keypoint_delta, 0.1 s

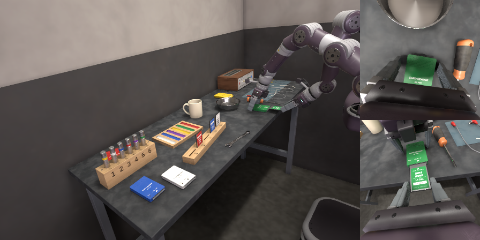R 521 496 1108, -62 61 49, 63 1 78, 53. L 382 508 1214, -27 94 22, 63 0 78, 94. Base. Camera 531, -5 41 91, 99 12 0

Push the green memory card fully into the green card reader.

R500501500506500508494500492 L500503500501500500501501500 B500500500
